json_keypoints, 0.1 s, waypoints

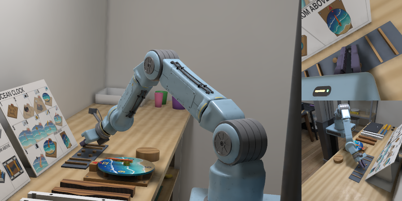R 619 -506 43, 75 -27 -61, -35 -93 -2, 11. Base. Camera 118 1311 534, 14 -98 -17, -99 -15 5
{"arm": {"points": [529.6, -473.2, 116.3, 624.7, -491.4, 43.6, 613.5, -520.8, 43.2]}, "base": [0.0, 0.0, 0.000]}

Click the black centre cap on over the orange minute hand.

{"arm": {"points": [513.1, -456.2, 140.4, 606.2, -479.3, 67.5, 599.1, -498.0, 67.2]}, "base": [0.0, -0.5, 0.000]}
